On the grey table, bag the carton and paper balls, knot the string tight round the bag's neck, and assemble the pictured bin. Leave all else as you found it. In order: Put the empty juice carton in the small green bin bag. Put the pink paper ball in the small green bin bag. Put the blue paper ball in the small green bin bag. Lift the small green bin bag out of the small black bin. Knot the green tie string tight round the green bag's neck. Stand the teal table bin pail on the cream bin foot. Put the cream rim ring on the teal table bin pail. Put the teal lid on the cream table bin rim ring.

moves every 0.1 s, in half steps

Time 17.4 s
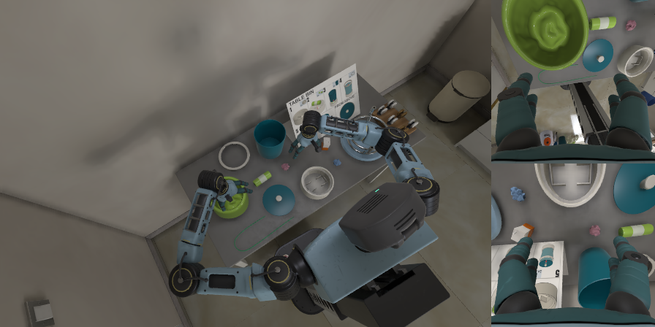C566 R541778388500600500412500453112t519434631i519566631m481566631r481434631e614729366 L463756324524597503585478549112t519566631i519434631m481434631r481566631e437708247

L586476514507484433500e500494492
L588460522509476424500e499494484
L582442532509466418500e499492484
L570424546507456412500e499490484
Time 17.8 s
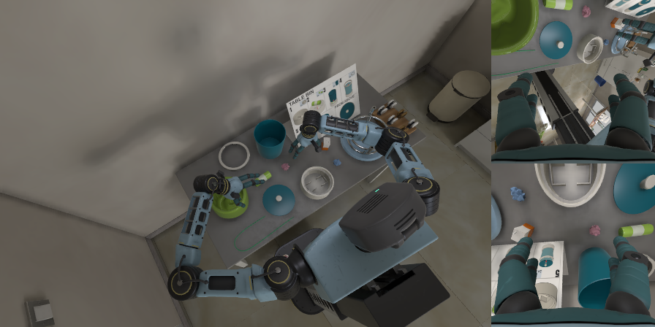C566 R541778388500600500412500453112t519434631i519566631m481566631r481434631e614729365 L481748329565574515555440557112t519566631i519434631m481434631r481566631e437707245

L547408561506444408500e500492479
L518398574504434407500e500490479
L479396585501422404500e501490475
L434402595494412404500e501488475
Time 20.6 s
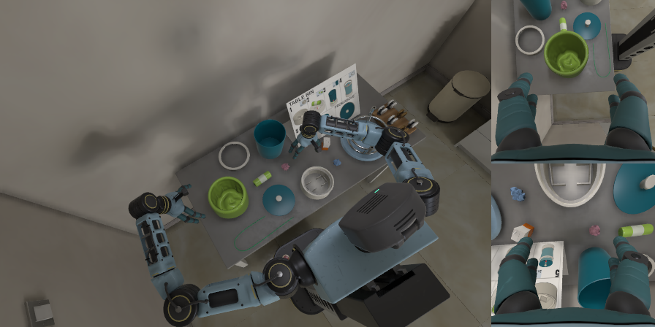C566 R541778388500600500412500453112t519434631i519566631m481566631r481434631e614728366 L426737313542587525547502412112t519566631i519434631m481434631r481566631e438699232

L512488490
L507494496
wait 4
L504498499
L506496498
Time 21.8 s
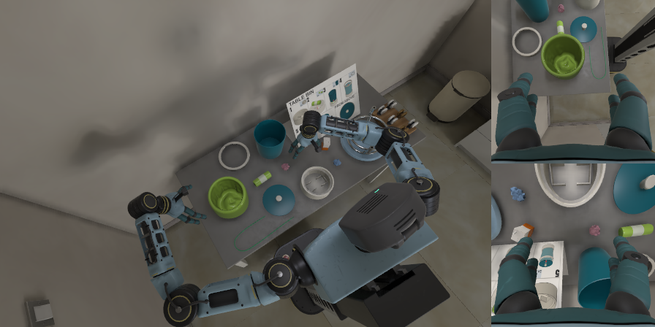C566 R541777388500600500412500453112t519434631i519566631m481566631r481434631e614728366 L427736312544587524547500412112t519566631i519434631m481434631r481566631e438699232

R582492536500524500500t500512500i500488500m500488500r500512500
R613490550500532500500
R620490552500534500500t500511500i500489500m500489500r500511500 L506498500500500500500
R620490552500534500500t500511499i500490499m500490499r500510499
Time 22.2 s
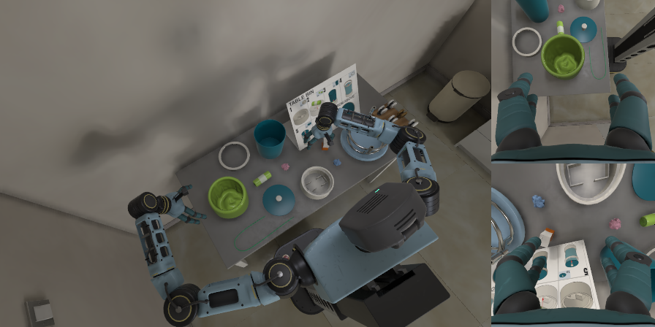C566 R560776397500600500405500470089t519448631i519553632m481553632r481447632e627726364 L427736312544587524547500412112t519566631i519434631m481434631r481566631e438699232

R618490553500534500500t500511500i500489500m500489500r500511500
R618490553500534500500t500511500i500489500m500489500r500511500
R618490553502536499500t500505500i500495500m500495500r500505500
R618490553501536498500t500504500i500496500m500496500r500504500
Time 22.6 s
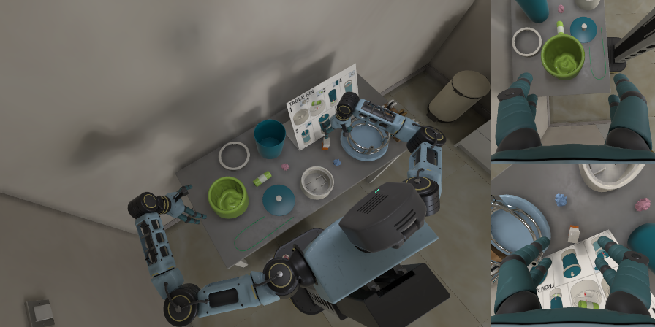C566 R580774407499600500400499491068t519459631i519543631m481543631r481457631e640722361 L427736312544587524547500412112t519566631i519434631m481434631r481566631e438699232

R618490553499536498500t500501500i500499500m500499500r500501500
R618490553499534498500t500506500i500491500m500491500r500509500
R613490550500532500500t500501500i500497500m500497500r500503500
R579492533502522499500t500506499i500491499m500491499r500509499
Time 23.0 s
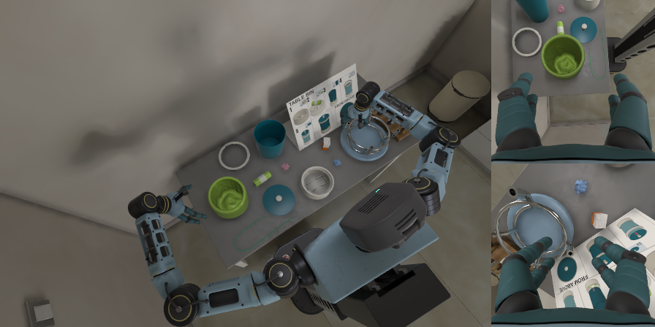C566 R600773416500600500401500511059t519463631i519538631m481538631r481462631e648718357 L427736312544587524547500412112t519566631i519434631m481434631r481566631e438699232

R540496515502512499500t500498500i500501500m500501500r500499500
R511498503
hold
Ri500502500m500502500r500498500
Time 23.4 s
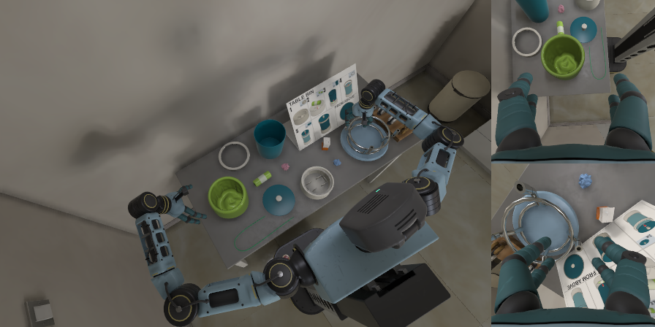C566 R602773417500600500401500514061t519461631i519538631m481538631r481462631e650717357 L427736312544587524547500412112t519566631i519434631m481434631r481566631e438699232

hold
hold
R503498497
R503498495
hold
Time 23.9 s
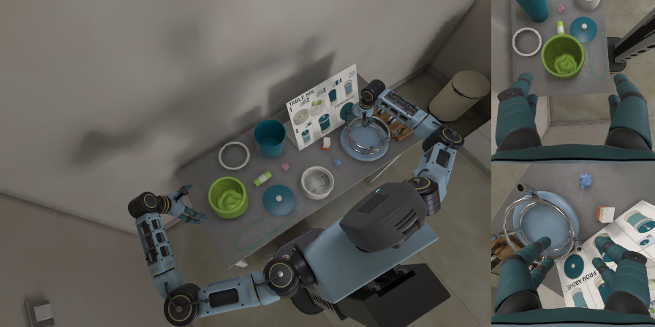C566 R603772417500600500401500514062t519461631i519539631m481539631r481461631e650717356 L427736312544587524547500412112t519566631i519434631m481434631r481566631e438699232

hold
hold
B500501500
B502509504
B504523511
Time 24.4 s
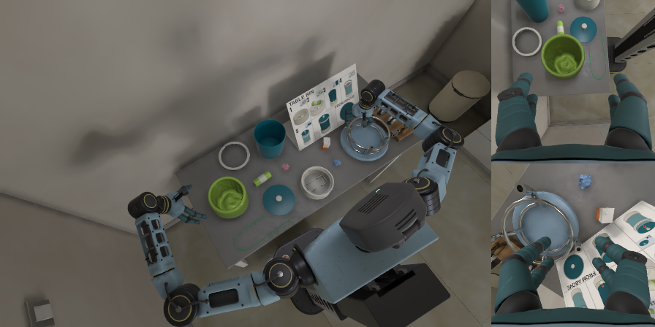C566 R602773417500600500401500514062t519461631i519539631m481539631r481461631e648716356 L427736312544587524548500412112t519566631i519434631m481434631r481566631e437699231

B505536516
B506541518
L489504491 B506537516
B504525511
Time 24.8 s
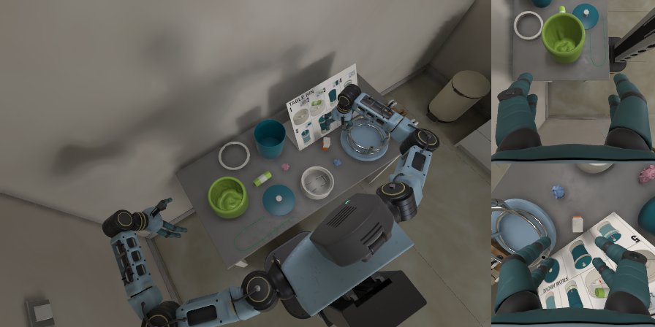C566 R576772412501600501400501509062t519461631i519539631m481539631r481461631e628717355 L406737298543586526552500415112t519566631i519434631m481434631r481566631e424699219

hold
hold
hold
hold
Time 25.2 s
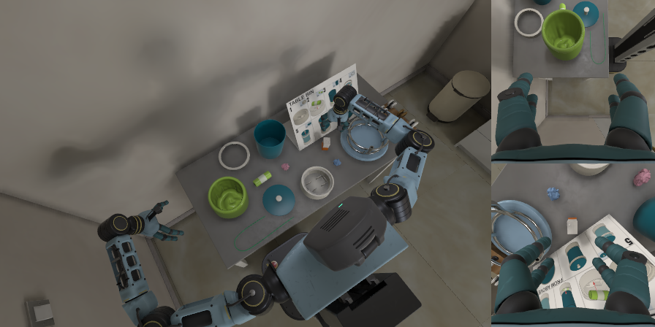C566 R575773412500600500400500508062t519461631i519539631m481539631r481461631e626716354 L406735297542587526553500415112t519566631i519434631m481434631r481566631e422699217

hold
hold
hold
R504500499
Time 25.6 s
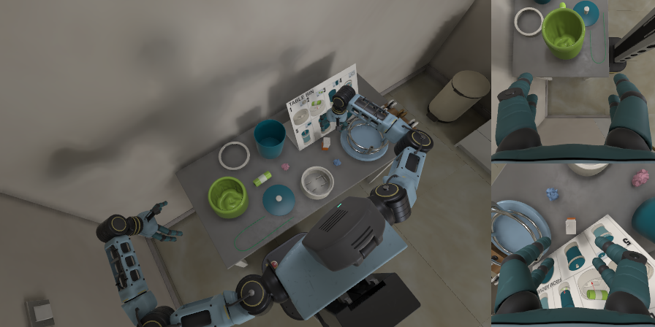C566 R574772412500600500400500508062t519461631i519539631m481539631r481461631e625717354 L405736297543586526553500415112t519566631i519434631m481434631r481566631e422699217

hold
hold
hold
hold
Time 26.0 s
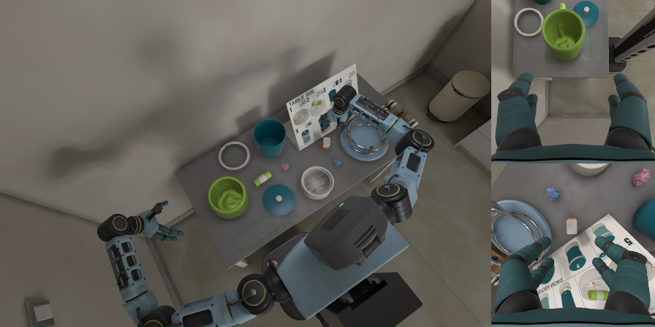C566 R575773412500600500400500508062t519461631i519539631m481539631r481461631e625717354 L406736297543587526553500415112t519566631i519434631m481434631r481566631e422699217

R499500498 L501502498
R501510498e498514501 L501510498e499512502
R504528499e498530501 L503526497e499528502
R502546499e498546501 L502544499e499544502
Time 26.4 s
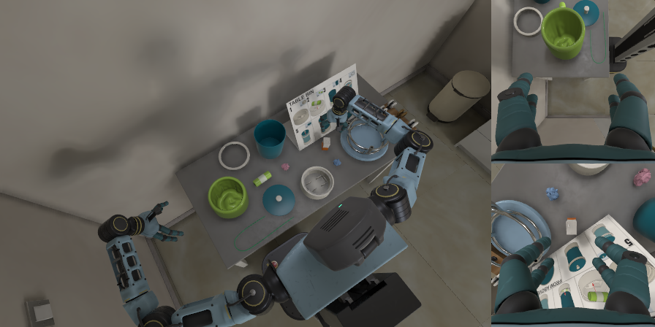C566 R575775412500600500400500508062t519461631i519539631m481539631r481461631e625718354 L406738297543587526553500415112t519566631i519434631m481434631r481566631e422701217

R502558499e496554501 L502558499e499554502
R499560498e496554501 L500560500e499554502
R501554498e498552501 L501554498e499550502
R501550498e498552501 L501550498e499550502
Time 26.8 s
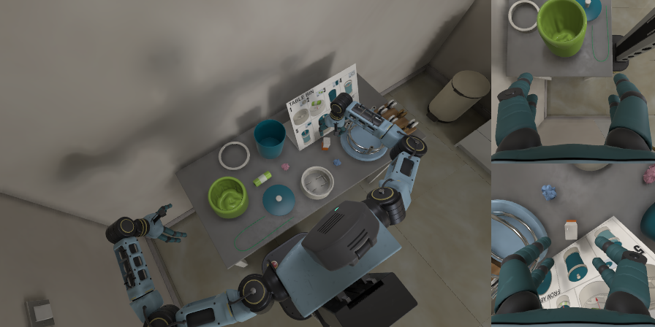C566 R574785412500600500400500508062t519461631i519539631m481539631r481461631e625728354 L406748297543587526553500415112t519566631i519434631m481434631r481566631e422710217

R501548498e498552501 L501548498e499550502
R501546498e498550501 L501546498e499552502
R502546499e498548501 L502546499e499550502
R502546499e498548501 L502546499e499548502
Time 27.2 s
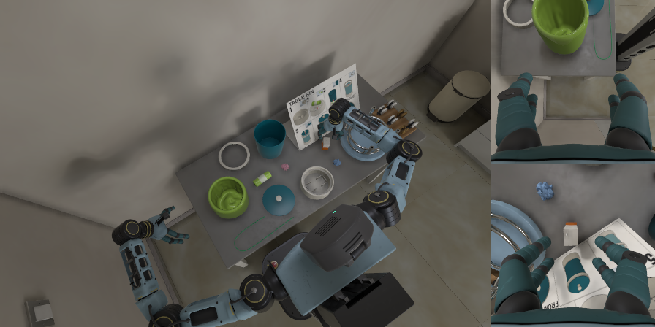C566 R574793412500600500400500508062t519461631i519539631m481539631r481461631e625736354 L406757297543587526553500415112t519566631i519434631m481434631r481566631e422718217

R502540499e499546502 L502538499e499546504
R501524498e499536502 L501524498e499536504
hold
hold
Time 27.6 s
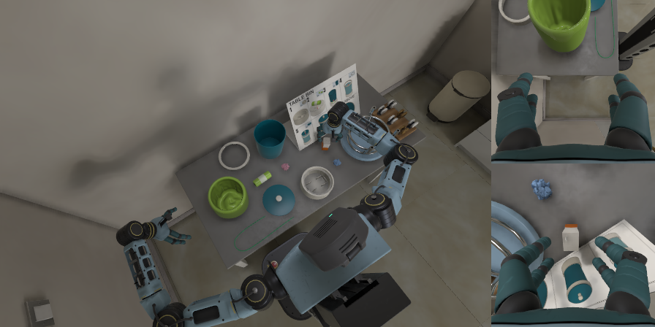C566 R575798412500600500400500508062t519461631i519539631m481539631r481461631e626743354 L406762297543587526553500415112t519566631i519434631m481434631r481566631e422725217

hold
hold
R505528503
R509552508
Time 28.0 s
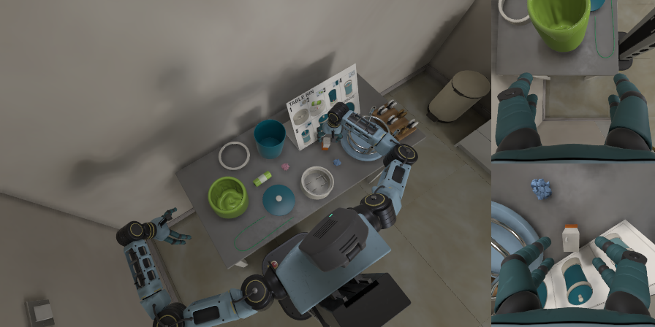C566 R575801412500600500400500508062t519461631i519539631m481539631r481461631e625743354 L406762297543587526553500415112t519566631i519434631m481434631r481566631e422725217

R509568508
R506566505500500500500
R502562501
R502556499
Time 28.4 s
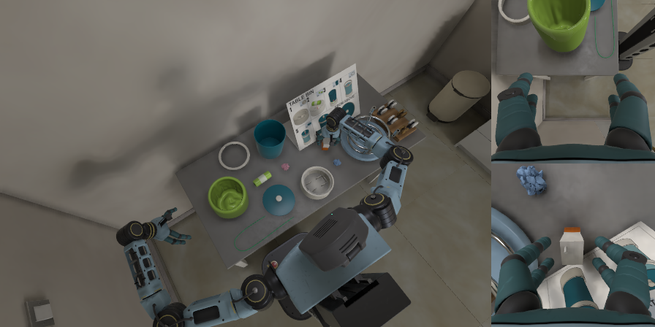C566 R576812414500600500400500508062t519461631i519539631m481539631r481461631e623747354 L406762297543587526553500415112t519566631i519434631m481434631r481566631e422725217

R503540497
hold
hold
hold
hold
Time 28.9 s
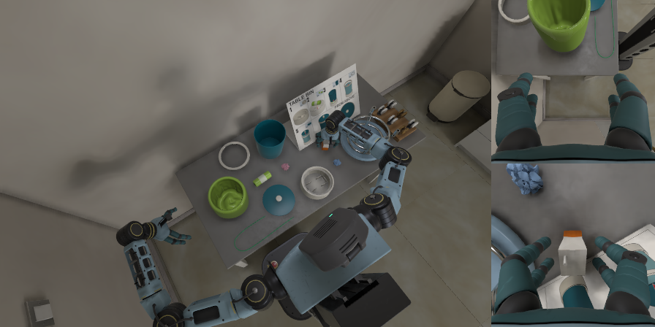C566 R576816413500600500400500508062t519461631i519539631m481539631r481461631e623748354 L406762297543587526553500415112t519566631i519434631m481434631r481566631e422725217

Rt500505500i500495500m500495500r500505500
hold
Rt500505500i500495500m500495500
Rt500505500i500495500m500495500r500505500
Rt500505500i500495500m500495500r500505500
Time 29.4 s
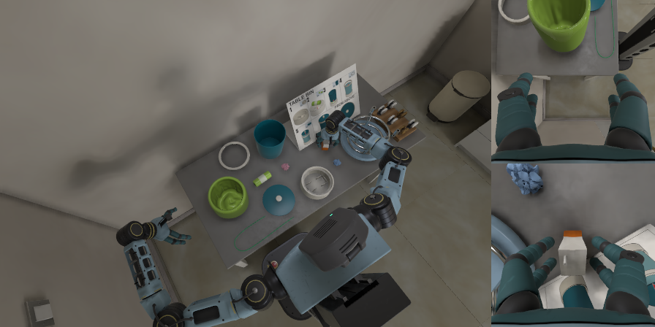C566 R576816413500600500400500508051t519467631i519534631m481534631r481466631e623748354 L406762297543587526553500415112t519566631i519434631m481434631r481566631e422725217

Rt500505500i500495500m500495500r500505500
Rt500505500i500495500m500495500r500505500
Rt500505500i500495500m500495500r500505500
Rt500505500i500494500m500494500r500506500
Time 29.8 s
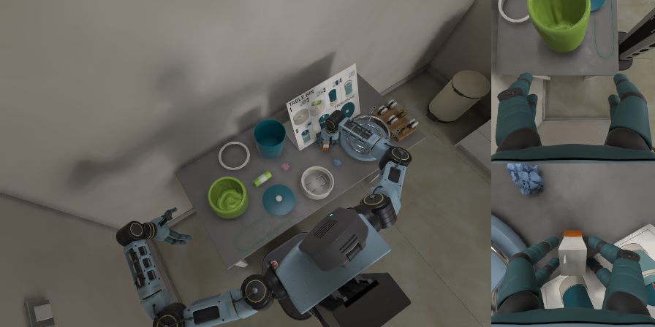C566 R576816413500600500400500508039t519473631i519528631m481528631r481472631e623748354 L406762297543587526553500415112t519566631i519434631m481434631r481566631e422725217

Rt500505500i500494500m500494500r500506500
Rt500505500i500494500m500494500r500506500
Rt500505500i500494500m500494500r500506500
Rt500506500i500494500m500494500r500506500
